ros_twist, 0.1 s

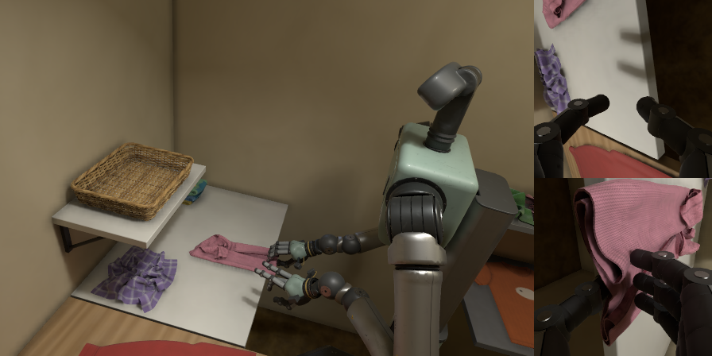R 431 -75 814, 81 19 -55, 53 13 84, 17, tips 0 -18 145, 23 15 147, 0 17 147, -23 17 147. L 355 155 897, 70 -14 -70, -68 15 -71, 24, tips 0 22 145, 23 -99 132, 0 -20 146, -23 -102 129. Base. Camera 207 936 1833, 24 -81 -53, -92 -36 13

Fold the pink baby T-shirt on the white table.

right_twist: {linear: {x: -0.017, y: -0.001, z: -0.013}, angular: {x: 0.00, y: 0.00, z: 0.00}}
right_gripper: {position: 0.007}
right_thumb: {thumb_x: 0.000, thumb_y: 0.016, thumb_z: 0.000}
right_index: {index_x: 0.000, index_y: -0.017, index_z: 0.000}
right_middle: {middle_x: 0.000, middle_y: -0.014, middle_z: 0.000}
right_ring: {ring_x: 0.000, ring_y: -0.014, ring_z: 0.000}
left_twist: {linear: {x: 0.000, y: 0.000, z: 0.000}, angular: {x: 0.00, y: 0.00, z: 0.00}}
left_gripper: {position: 0.024}
left_thumb: {thumb_x: 0.000, thumb_y: 0.000, thumb_z: 0.000}
left_index: {index_x: 0.000, index_y: 0.000, index_z: 0.000}
left_middle: {middle_x: 0.000, middle_y: 0.000, middle_z: 0.000}
left_ring: {ring_x: 0.000, ring_y: 0.000, ring_z: 0.000}
cmd_vel: {linear: {x: 0.000, y: 0.000}, angular: {z: 0.00}}
